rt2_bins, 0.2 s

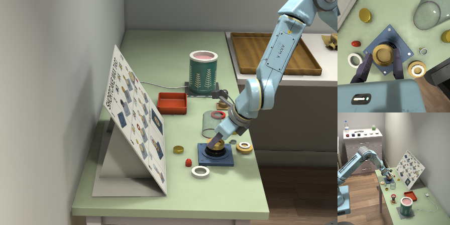R 622 187 57, 47 -27 -84, -50 -87 0, 49. Camera 753 1462 782, 1 -89 -46, -100 -2 1

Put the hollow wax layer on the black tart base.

0 128 128 127 128 128 128 92
